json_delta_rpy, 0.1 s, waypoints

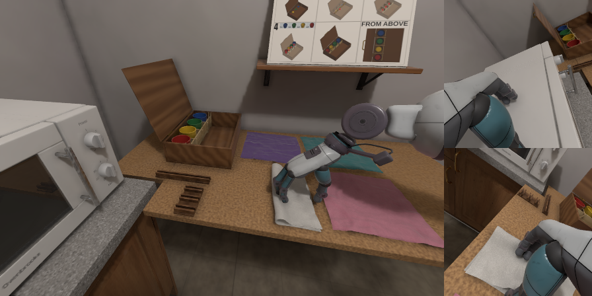R 565 -322 930, -6 -8 -99, 36 93 -10, 72, tips 21 13 153, 30 103 155, 7 106 155. L 495 428 1213, 0 0 -100, -100 0 0, 119, tips 21 14 152, 30 -130 154, 6 -130 154. Base. Head -12 31. Camera 248 -18 1325, 84 -17 -52, -20 -98 0

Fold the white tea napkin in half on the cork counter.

{"right": {"position": {"x": -0.1, "y": -0.5, "z": 11.8}, "rotation": {"roll": -0.7, "pitch": -0.5, "yaw": 0.0}, "grip": 0.59, "thumb": {"thumb_x": 0.1, "thumb_y": 0.6, "thumb_z": 0.0}, "middle": {"middle_x": -0.5, "middle_y": -0.6, "middle_z": -0.5}}, "left": {"position": {"x": -0.2, "y": 0.0, "z": 0.1}}, "base": {"forward": 0.9, "left": 0.4, "turn_left": 0.0}, "head": {"pan": 0.6, "tilt": 0.8}}
